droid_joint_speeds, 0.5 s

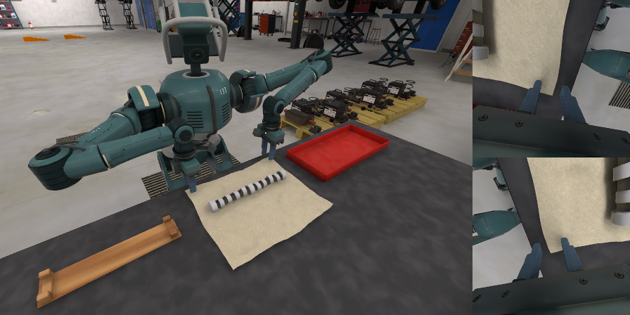R joints 87 53 -82 142 -87 94 0, 276 -165 28, -1 1 -100, 100 -2 -1, 34. L joints 128 50 -126 143 -78 68 -7, 274 176 28, 0 -1 -100, -100 0 0, 34. Torso joints 244. Base. Camera 818 -335 525, -69 45 -57, 54 84 1

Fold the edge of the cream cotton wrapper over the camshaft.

[-0.09, 0.01, -0.07, 0.00, -0.14, -0.04, -0.02, 0.69, -0.10, -0.04, -0.05, -0.01, -0.15, -0.06, 0.06, 0.69, 0.000, 0.000, 0.000, 0.000]
